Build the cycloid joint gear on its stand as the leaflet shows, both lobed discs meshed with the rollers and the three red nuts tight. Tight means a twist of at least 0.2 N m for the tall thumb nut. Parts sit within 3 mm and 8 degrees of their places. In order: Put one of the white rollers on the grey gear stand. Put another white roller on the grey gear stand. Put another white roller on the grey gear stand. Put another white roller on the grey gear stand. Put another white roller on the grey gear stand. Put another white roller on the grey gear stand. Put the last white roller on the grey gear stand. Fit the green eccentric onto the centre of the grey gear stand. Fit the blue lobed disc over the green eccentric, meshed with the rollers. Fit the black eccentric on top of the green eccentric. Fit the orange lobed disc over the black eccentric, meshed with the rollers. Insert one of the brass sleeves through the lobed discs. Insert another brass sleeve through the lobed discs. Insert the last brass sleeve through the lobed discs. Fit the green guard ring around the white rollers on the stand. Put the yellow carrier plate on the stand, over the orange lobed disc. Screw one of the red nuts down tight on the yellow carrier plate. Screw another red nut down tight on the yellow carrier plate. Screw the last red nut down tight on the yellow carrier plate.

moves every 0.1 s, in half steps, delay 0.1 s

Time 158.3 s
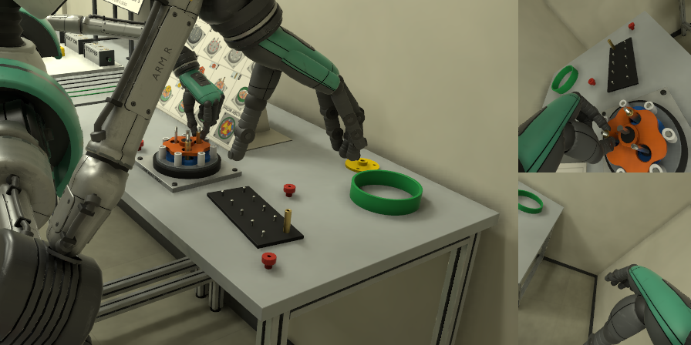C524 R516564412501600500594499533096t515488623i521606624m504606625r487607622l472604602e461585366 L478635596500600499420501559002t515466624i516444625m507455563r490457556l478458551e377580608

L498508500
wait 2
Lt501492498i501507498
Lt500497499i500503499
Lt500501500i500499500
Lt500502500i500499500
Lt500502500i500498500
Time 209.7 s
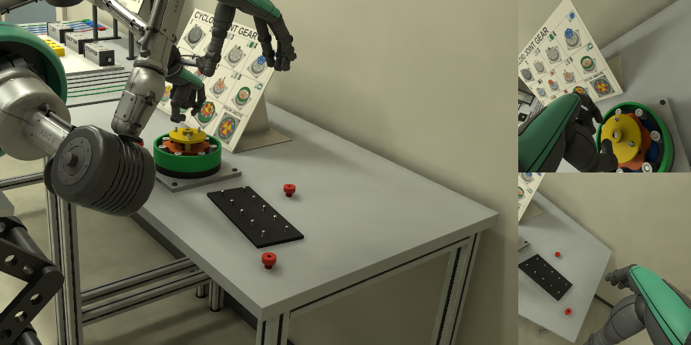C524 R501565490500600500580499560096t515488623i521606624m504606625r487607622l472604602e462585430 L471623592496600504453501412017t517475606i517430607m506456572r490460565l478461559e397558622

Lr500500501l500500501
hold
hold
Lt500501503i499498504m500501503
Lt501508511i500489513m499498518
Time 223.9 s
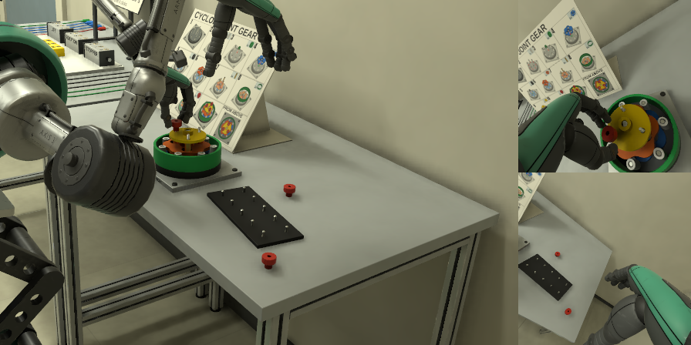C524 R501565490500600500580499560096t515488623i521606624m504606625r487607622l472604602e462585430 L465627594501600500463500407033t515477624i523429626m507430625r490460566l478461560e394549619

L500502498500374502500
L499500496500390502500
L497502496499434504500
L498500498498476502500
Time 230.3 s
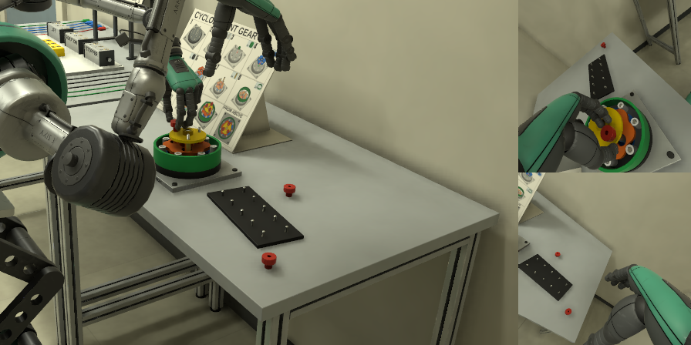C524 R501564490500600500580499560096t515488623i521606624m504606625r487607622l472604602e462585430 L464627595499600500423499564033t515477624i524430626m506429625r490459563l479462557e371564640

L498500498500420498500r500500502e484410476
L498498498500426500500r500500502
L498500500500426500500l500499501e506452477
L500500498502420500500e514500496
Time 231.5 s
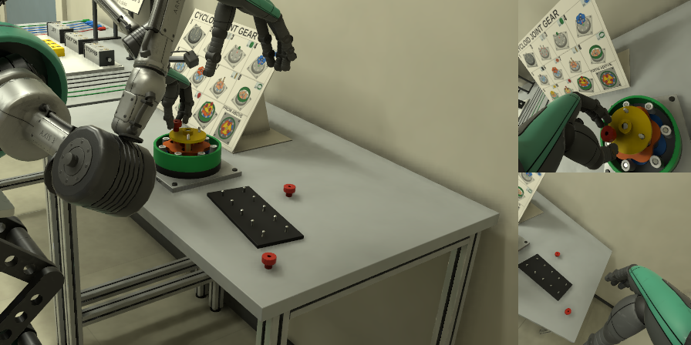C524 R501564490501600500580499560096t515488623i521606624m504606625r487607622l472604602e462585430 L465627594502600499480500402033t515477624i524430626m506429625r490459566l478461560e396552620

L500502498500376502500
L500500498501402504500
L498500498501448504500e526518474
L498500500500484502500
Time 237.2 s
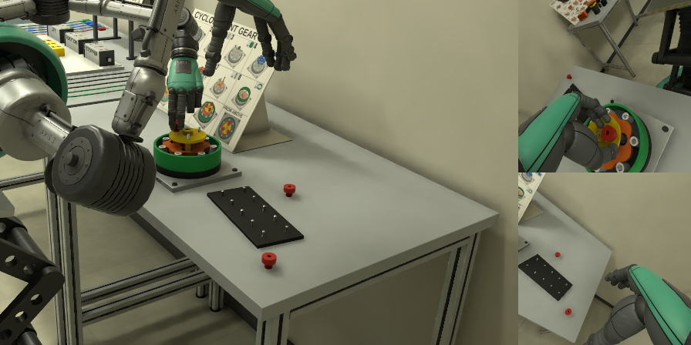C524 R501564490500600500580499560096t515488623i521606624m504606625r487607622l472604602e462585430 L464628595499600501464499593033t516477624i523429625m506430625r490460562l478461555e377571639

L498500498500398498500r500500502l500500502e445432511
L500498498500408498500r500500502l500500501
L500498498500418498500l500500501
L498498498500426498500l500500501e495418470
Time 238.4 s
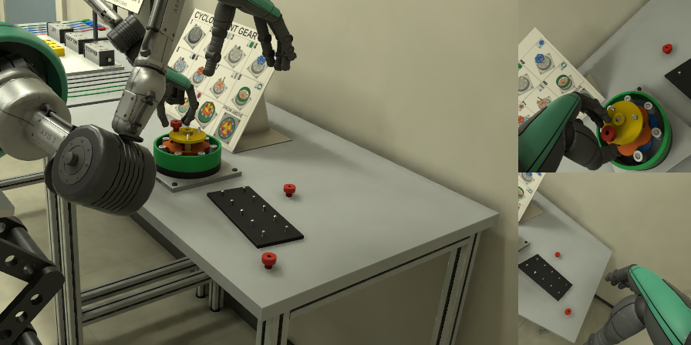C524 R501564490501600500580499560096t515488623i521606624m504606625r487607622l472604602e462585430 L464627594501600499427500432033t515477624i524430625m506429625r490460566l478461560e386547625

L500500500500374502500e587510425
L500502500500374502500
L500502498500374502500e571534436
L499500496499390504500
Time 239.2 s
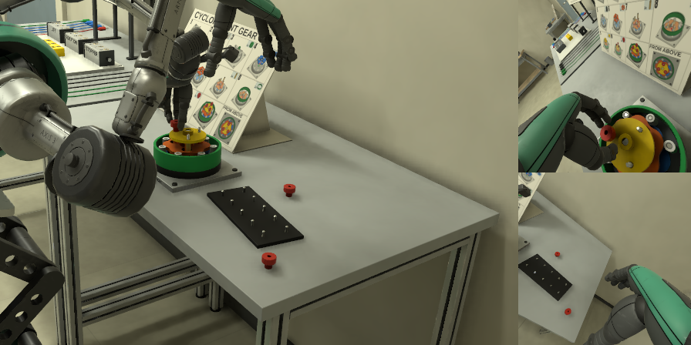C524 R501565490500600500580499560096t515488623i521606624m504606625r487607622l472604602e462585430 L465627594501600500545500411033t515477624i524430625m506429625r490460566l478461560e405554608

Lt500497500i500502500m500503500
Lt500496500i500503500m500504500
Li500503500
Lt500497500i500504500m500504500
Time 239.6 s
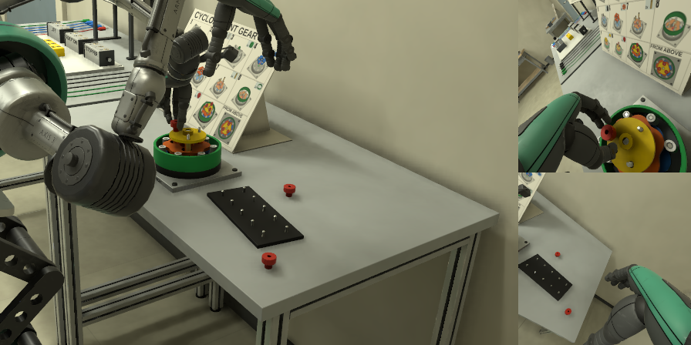C524 R501565490500600500580499560096t515488623i521606624m504606625r487607622l472604602e462585430 L465627594501600500545500411027t515474624i524432625m506432625r490460566l478461560e405554608

Lt500497500m500504500
Lt500497500i500501500m500499500
Lt500497500i500498500
Lt500497500
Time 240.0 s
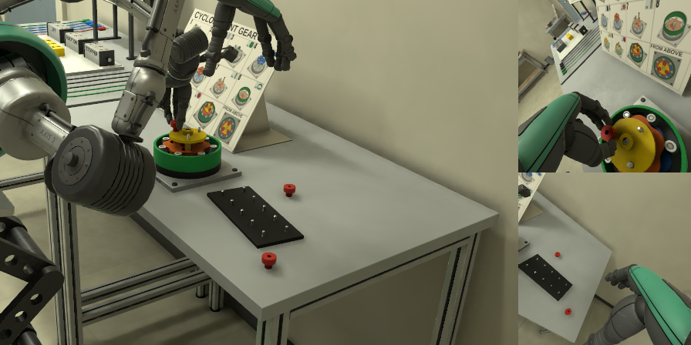C524 R501564490500600500580499560096t515488623i521606624m504606625r487607622l472604602e462585430 L465627594500600500545500411023t515471624i524433625m506433625r490460566l478461560e405554608

Lt500496500
Lt500499500
L498500502t500496499i500502500m500502500
Lt501490497i499506499m500505498r500500497l501500497
Lt502484495i499508498m500508497
Lr500500497
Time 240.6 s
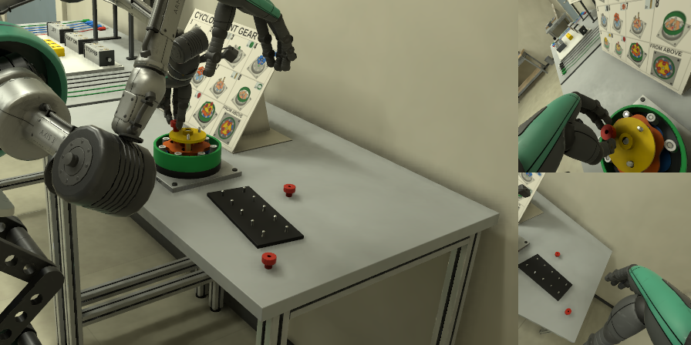C524 R501565490500600500580499560096t515488623i521606624m504606625r487607622l472604602e462585430 L465627594500600500545500411020t515469624i523433625m506434625r490460564l479461558e405554608

L498498500500506500500t501484495i499507498m500507498r500500497l501500498
L498498500500526500500l501500498
L498500500500554500500r500500497l500500498
L498498502500588500500r500500497l500500498e459468535
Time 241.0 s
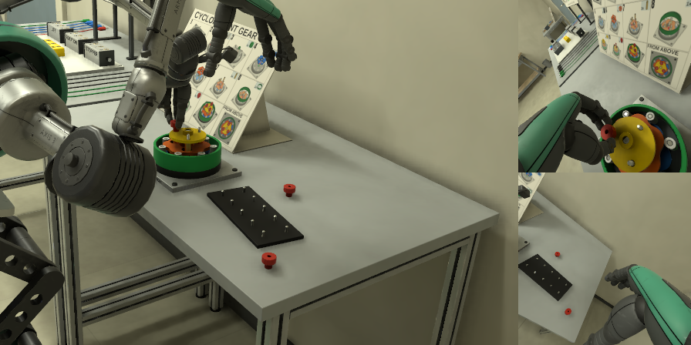C524 R501565490500600500580499560096t515488623i521606624m504606625r487607622l472604602e462585430 L465627594500600500534500406019t515468624i523434625m506435624r491460561l480461555e403552611

L498498502500610500500
L498500502500622500500r500499498l500499498e429470560
L498500502500624500500
L498498502500624498500e410496573
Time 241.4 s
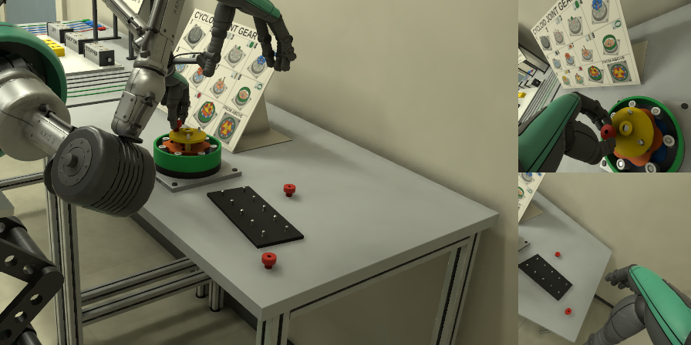C524 R501564490500600501580499560096t515488623i521606624m504606625r487607622l472604602e462585430 L464628594500600500459500409018t516468624i523434625m506435624r491460558l479460553e390547622

L500500502500624498500r499499499l500499499
L500500502500622500500e415520562
L500500502498616500500e426516546
L500498502498598498500r500499499l500499499
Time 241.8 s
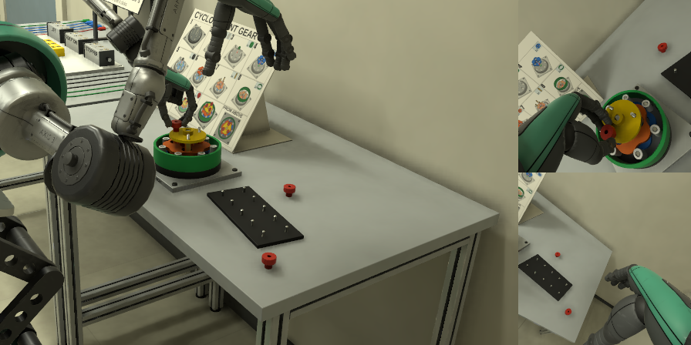C524 R501564490501600500580499560096t515488623i521606624m504606625r487607622l472604602e462585430 L464628594499600501404499472018t516468624i523434625m506435624r490459557l478459552e374549634

L502498502498582498500
L502500500498574498500e483530519
L502500500498576498500
L502500500500576498500
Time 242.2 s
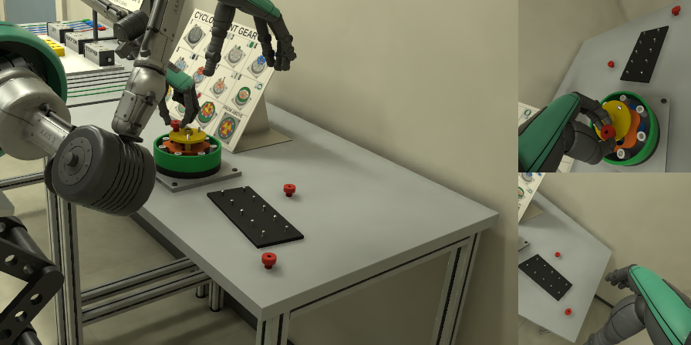C524 R501565490501600500580499560096t515488623i521606624m504606625r487607622l472604602e463585430 L464628594500600500404500529018t516468624i523434625m506435624r490458556l478458551e369556638

L502498500500578500500e513568516
L502498500500586500500
L504500497498598502500e551560492
L502500498498610502500
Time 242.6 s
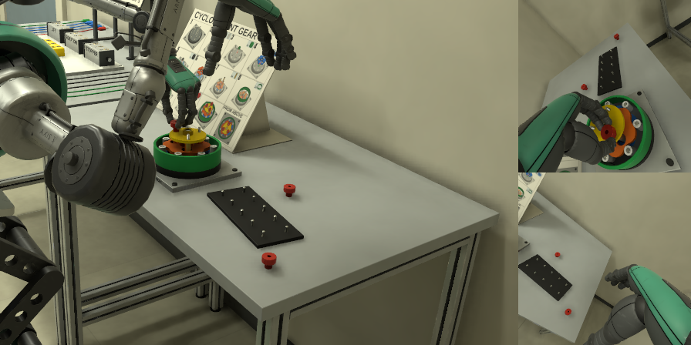C524 R501564490501600500580499560096t515488623i521606624m504606625r487607622l472604602e462585430 L464628595500600501436500577018t516468624i523434625m506435624r490458556l478458551e374569640

L502500498498620502500t499485495r500499499e591540459
L502500498498624500500
L501498496500626502500e607516424
L501498496500626502500
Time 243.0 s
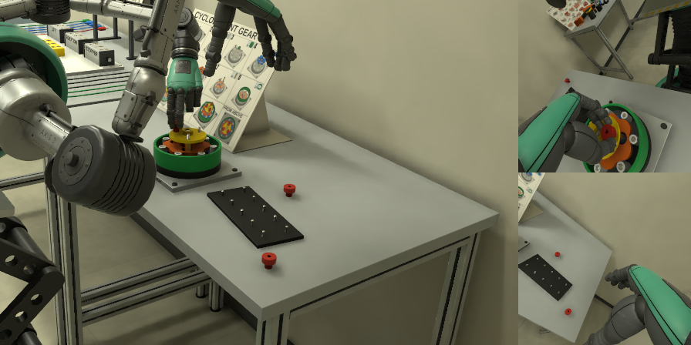C524 R501565490500600500580499560096t515488623i521606624m504606625r487607622l472604602e463585430 L465628595501600500513500599018t516468624i523434625m506435624r490457556l478458551e393576630

L499498496502626502500e594496406
L499500496500606502500
L499498496503562504500
L497498496
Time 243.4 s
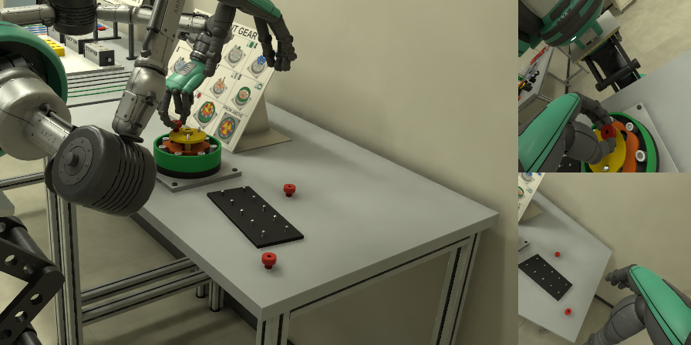C524 R501565490500600500580499560096t515488623i521606624m504606625r487607622l472604602e462585430 L465628595501600499579500562018t516468624i523434625m506435624r490457556l478458551e406576616

L496498499502504502500
Lt498485495m500505499
hold
L497498496t499491497i500504499m500503499
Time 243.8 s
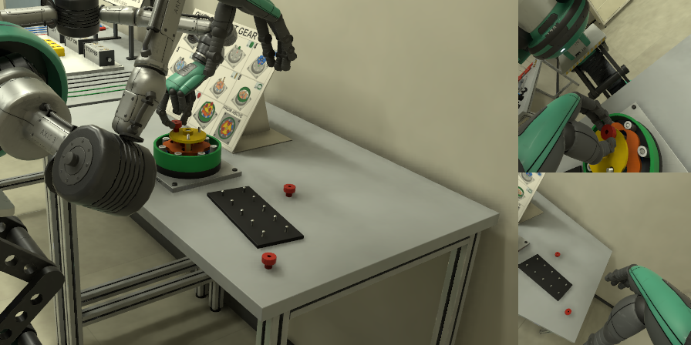C524 R501565490500600500580499560096t515488623i521606624m504606625r487607622l472604602e462585430 L465628595500600499581500558018t516468624i523434625m506435625r490457556l478458551e406576615

L497498496502498502500t500498500i500501500m500501500
L499498496502490502500t500501500i500499500m500499500
L499498496502472500500t500501500i500498500m500498500
L498500498500448500500t500501500i500497500m500497500
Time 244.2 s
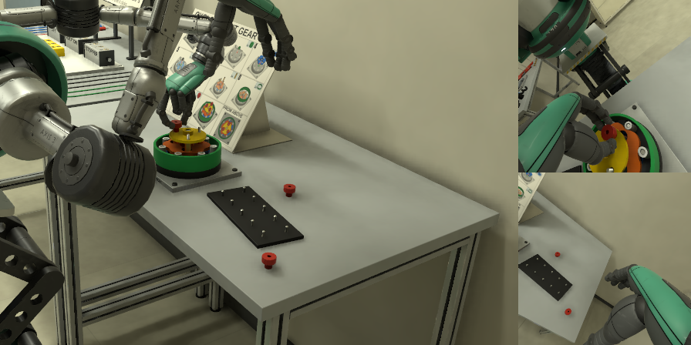C524 R501564490500600500580499560096t515488623i521606624m504606625r487607622l472604602e462585430 L465628594500600500578500562022t516470624i524433625m506434625r490457556l478458551e406576616

L498500502500414500500t500501500i500497500m500497500e445498563
L497498505500388500500t500502500m500497500
L497498505500376500500t501502499i499500500m500499499e404490584
L496496503498374500500t500504500i500501500m500499500r500501502l500501501
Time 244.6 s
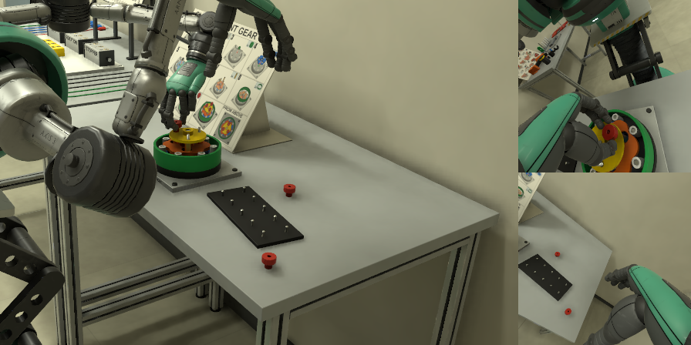C524 R501565490500600500580499560096t515488623i521606624m504606625r487607622l472604602e462585430 L465628595500600501527499596027t515473624i524430625m506431625r490457556l478458551e392575630

L496498501498374498500t500504500i500500501r500502506l501503503e395474564
L496498499498378498500i500499500r500501504l500501504
L498498498498388498500m500499500r500501503l500501503e423444527
L498498498500396498500i500499500r500501505l500499504
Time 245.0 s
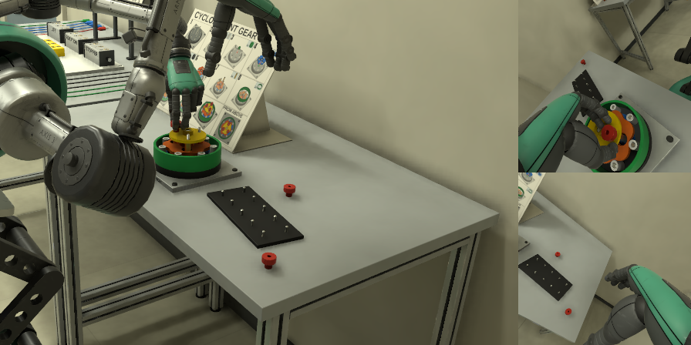C524 R501565490500600500580499560096t515488623i521606624m504606625r487607622l472604602e462585430 L465628595499600500445499583031t515476624i523430625m506430625r490459560l478460554e373568640

L498498500500408498500l501501504e468408487
L498498498500420498500r500500504l501501504
L498498500500428500500
L498500500500428500500e507444470
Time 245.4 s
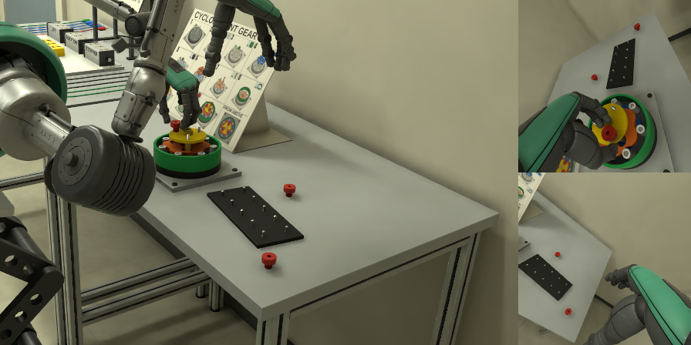C524 R501565490500600500580499560096t515488623i521606624m504606625r487607622l472604602e462585430 L464627594500600500407500536032t515477624i524429625m506429625r490460565l479461559e369550636

L498500500500424500500e512486488
L500500498500420500500e521526505
L502498500502414500500
L502498500502398500500
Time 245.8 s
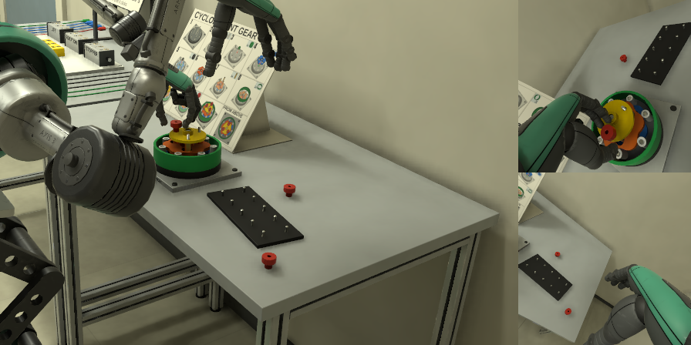C524 R501564490501600500580499560096t515488623i521606624m504606625r487607622l472604602e462585430 L464627594500600499401500483033t516477624i524429625m506429625r490460566l479461559e373551634

L502498498502384500500
L501500496502376500500
L499500496500374502500e594500428
L500500498500374502500
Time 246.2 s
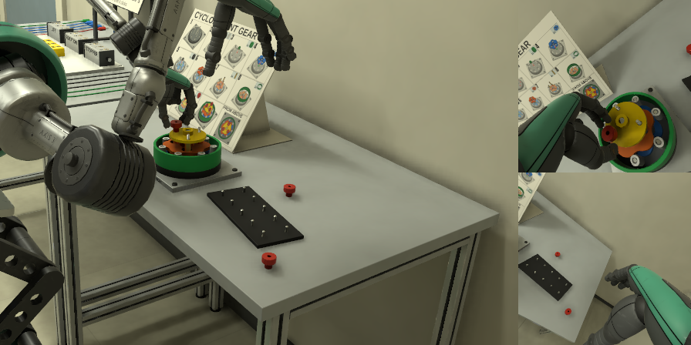C524 R501565490501600500580499560096t515488623i521606624m504606625r487607622l472604602e462585430 L464627594501600499443500418033t516477624i524429625m506429625r490460566l479461559e390549623

L500500498500374502500e580520428
L499502496501374504500e571524428
L499500496501388504500
L499498496500432502500
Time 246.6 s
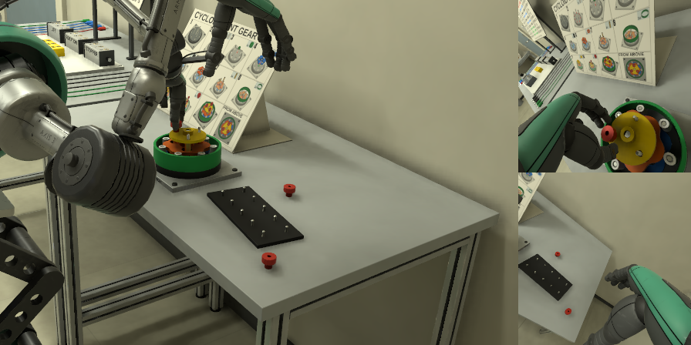C524 R501565490500600500580499560096t515488623i521606624m504606625r487607622l472604602e462585430 L465627594501600500527500404033t516477624i524429625m506429625r490460566l479461559e404553610

hold
hold
hold
hold
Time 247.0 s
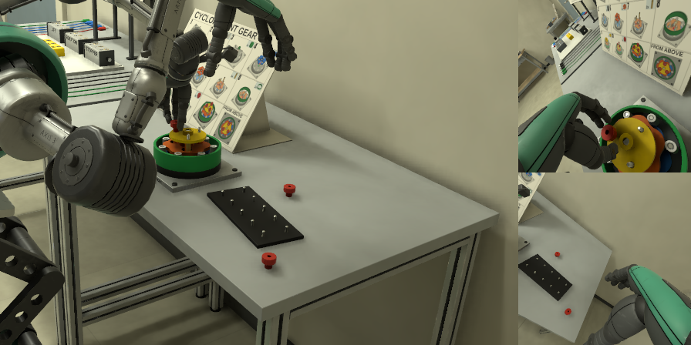C524 R501564490501600500580499560096t515488623i521606624m504606625r487607622l472604602e462585430 L464627594501600500545500411033t516477624i524429625m506429625r490460566l479461559e405555609

Lt499499500i500501500
Lt499495500i500505500m500504500
Li500505500
Lt500495500i500505500m500504500
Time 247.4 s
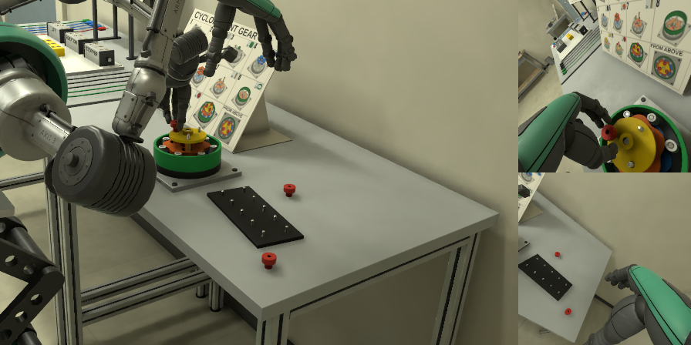C524 R501565490500600500580499560096t515488623i521606624m504606625r487607622l472604602e462585430 L465627594500600500545500411028t515474624i524432626m506431625r490460566l479461559e405555609

Lt500496500i500506500m500504500
Lt500496500i500501500m500504501
Lt500499500m500504500
Lt500498500i500504499m500501500
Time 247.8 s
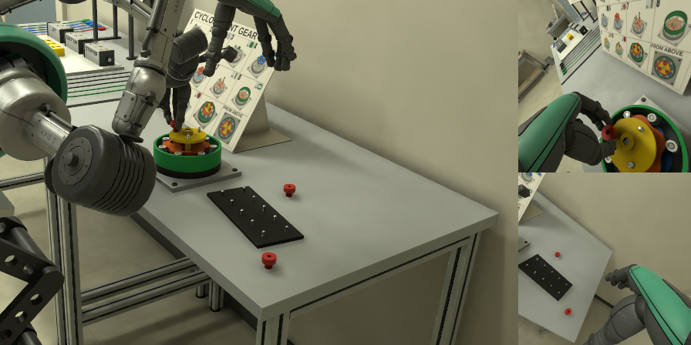C524 R501564490500600500580499560096t515488623i521606624m504606625r487607622l472604602e463585430 L464627594500600500545500411021t515471625i524434626m506436626r490460566l479461559e405555609

Lt502485495i499511497m500506497r500500499l500500499
Lt503475491i498516495m500511495r500500497l500500497
Lm500511495l501500497
L498500500500516500500i497515495r500500497
L498500500500540500500r500500497l501499498e484482513
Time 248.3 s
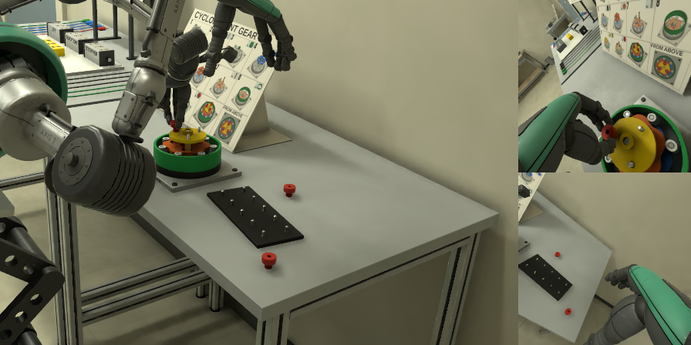C524 R501565490500600500580499560096t515488623i521606624m504606625r487607622l472604602e462585430 L464628594500600500542500409017t515468624i525436626m506437625r491460563l479461556e405554609

L498500500500572500500l500500498
L498500500500598500500r500500497l500500498e454468540
L498500502500614500500t502476490m500511495l500500498
L498500502500618500500t503472489i497517495m499513495r499500497l500499498e427478562
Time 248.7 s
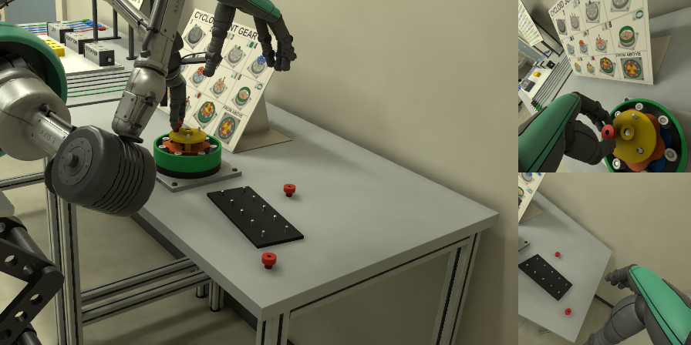C524 R501565490500600500580499560096t515488623i521606624m504606625r487607622l472604602e463585430 L464628594500600500480500402017t515469624i524436626m506437625r491460559l479461554e396549617

L498500502500620500500t503469487i497519494m499514494r499499498l500499498
L500500502500620500500t504467485i497519493m499515493e414502569
L500500502500618500500r500499499l500499499
L498500502498616500500r500499499l500499499e420522555
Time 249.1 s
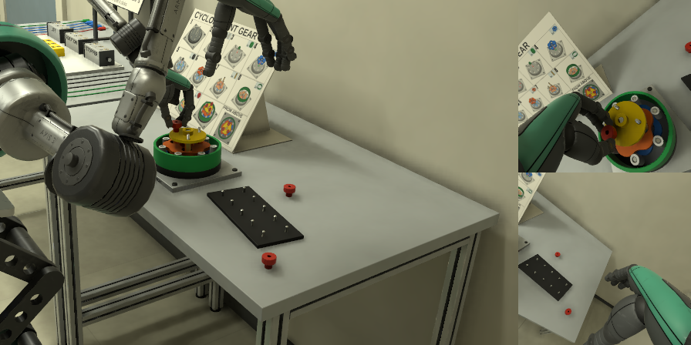C524 R501564490501600500580499560096t515488623i521606624m504606625r487607622l472604602e463585430 L464628594500600501414500449016t515468624i524437626m505438625r490459557l479459552e379549630

L500500502498606500500
L500500502498590500500
L500500502500580500500i496520492r500499499
L502500500500576500500
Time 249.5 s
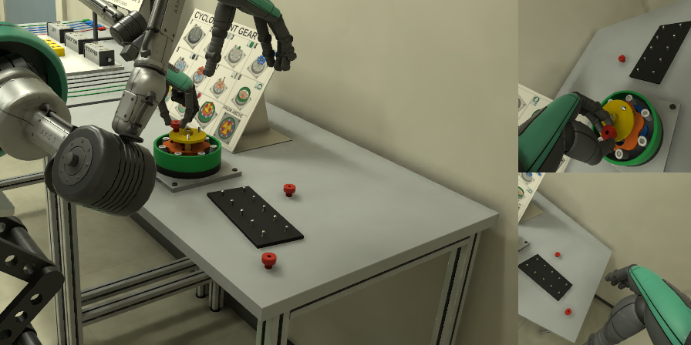C524 R501565490500600500580499560096t515488623i521606624m504606625r487607622l472604602e463585430 L464628595500600500401500514016t515468624i524437626m505438625r490458557l478459551e369554638

Re500500500 L502500500500578498500e494572525
L502500502498578500500
L500500502498582500500
L502500500500592500500
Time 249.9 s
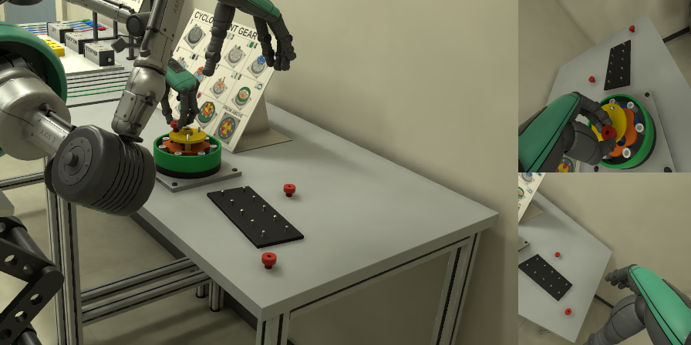C524 R501564490501600500580499560096t515488623i521606624m504606625r487607622l472604602e462585430 L464628595500600500422500563016t517468624i523436626m505438624r490458556l478459551e370568641

L502500500500604500500
L502500498500614500500t501467485m501513494r500499500
L502500498500616500500e590526453
L499500496500604500500t498467485
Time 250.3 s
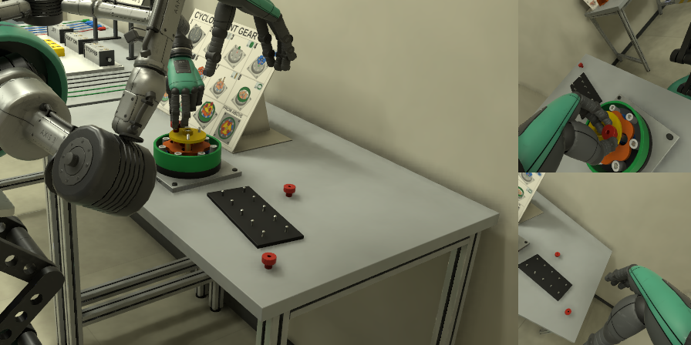C524 R501565490501600500580499560096t515488623i521606624m504606625r487607622l472604602e463585430 L465628595500600500487500599016t520469624i523436626m505439624r490457556l478459551e384577636

L497498496500588500500
L495498497502574500500t496467485m501510495
L494498499502564500500e554494455
L494498499502558502500
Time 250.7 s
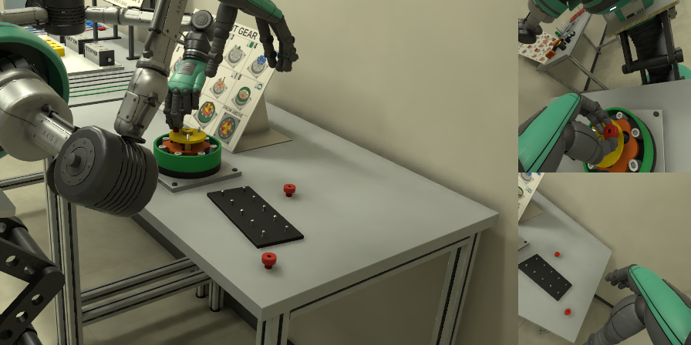C524 R502565490500600500580500560096t515488623i521606624m504606625r487607622l472604602e463585430 L466628594501600498539501592016t519469624i522435626m506442624r490457556l478459551e397579626

L494498501504550501500
L492498501504532501500t495467485m500508496
hold
Lt507472488i498524491m499506498
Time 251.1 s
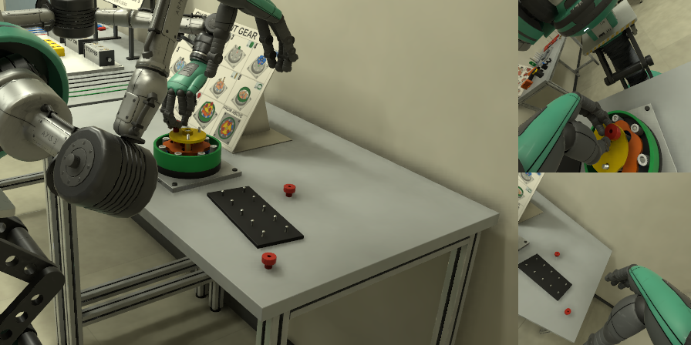C524 R502565489500600501580499560096t515488623i521606624m504606625r487607622l472604602e462585430 L465628593500600498560501580000t506453618i522439625m506444622r490457556l478459551e402578621

Lt512482492i499519493m499510495
Lt510487494i499516494
Lt509498500i499508497m500506497r500501502l500501501
Lt506516505i500495500m500495500r500501504l501502506
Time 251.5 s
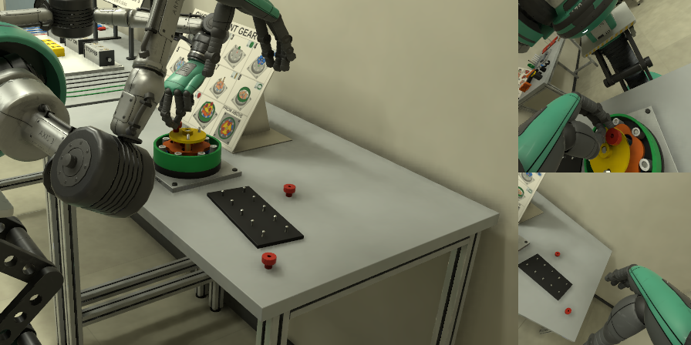C524 R501565489500600501580499560096t515488623i521606624m504606625r487607622l472604602e462585430 L465627592500600499560501580000t508448617i524443625m506441624r490457557l478459551e402578621

L501502516t504528507i501488501m500489501r500502505l501502507
Lt504531508i501487501m500490501
Lt506533507i499490500l500500504
L500508512502498500500t511528505i499497500r500500502l500500502
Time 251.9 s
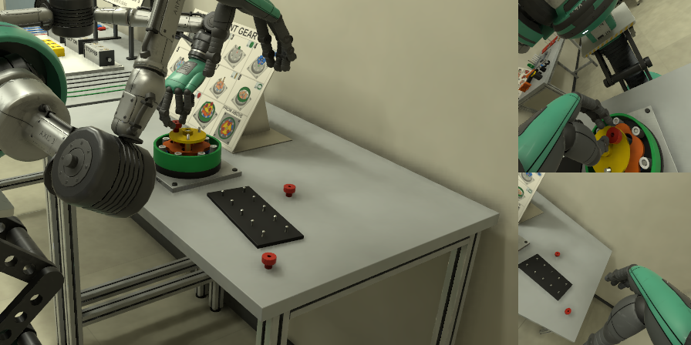C524 R501565490501600501580499560096t515488623i521606624m504606625r487607622l472604602e463585430 L465627594500600499560501580030t510474624i525430625m507430625r490459562l479461558e402578621

Lt508512501
Lt502497500r500500502
L498498500502496500500t498491499r500500502
L498500500502492500500
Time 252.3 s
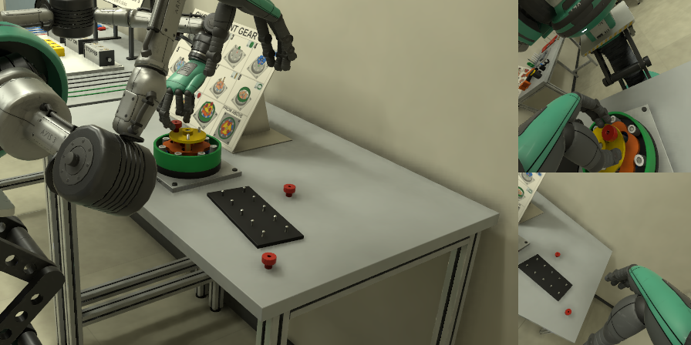C524 R501565490500600500580499560096t515488623i521606624m504606625r487607622l472604602e463585430 L465628594500600500559500581037t516481625i524429625m507430625r490459564l479461560e402578622

L500500502500476500500t499496500r500500502
L500500502500462500500
L498498502500462500500r500501501e472496529
L498498500500472500500
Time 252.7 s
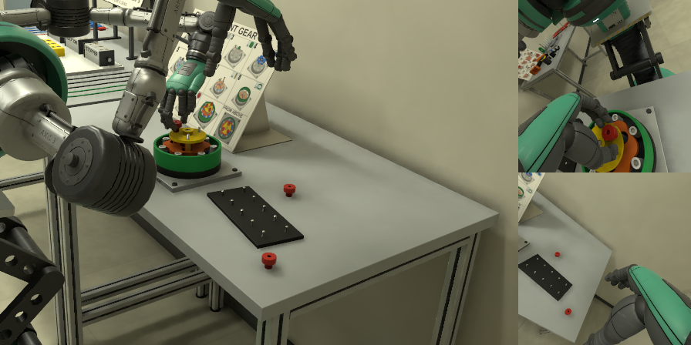C524 R501565490500600500580499560096t515488623i521606624m504606625r487607622l472604602e463585430 L465628595500600500541500591033t515478625i524429625m507430625r490459566l479461560e397578626

L500498500500484500500
hold
hold
hold
Lt500496500i500504500m500503500
